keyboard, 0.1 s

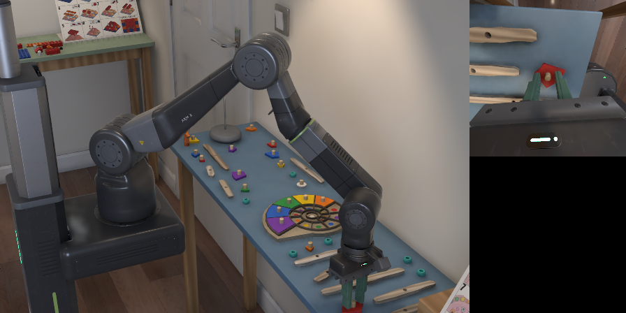R 245 955 1242, 0 100 0, -85 0 -53, 26. Base. Camera 981, -1 44 90, 100 2 0

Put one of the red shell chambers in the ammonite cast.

-
